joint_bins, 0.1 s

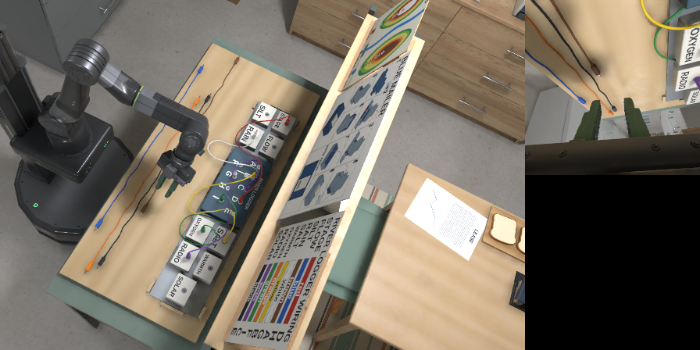R joints -6 29 74 -32 92 -65, 539 -126 150, -16 -56 -82, 96 -27 0, 30. Torso joints 305. Base. Camera 859 -644 1667, -4 43 -90, 90 41 16

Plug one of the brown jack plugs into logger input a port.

122 125 146 112 119 134 69 128 128 128 128
